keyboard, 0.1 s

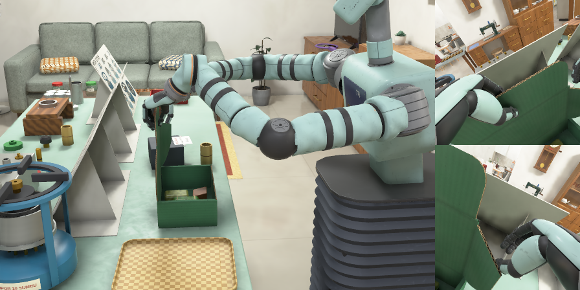R -179 501 1475, -13 91 -39, -99 -14 -2, 19, tips 13 24 104, 18 56 105, 3 56 105. L -162 432 1310, -4 93 37, 100 1 7, 0, tips 13 -34 104, 18 -43 105, 2 -43 105. Base. Camera 1468, 0 35 94, 100 0 0

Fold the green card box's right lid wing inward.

R> d5 s2 l1 z12 thumb 0 -2 0 index 0 1 0 middle 0 1 0
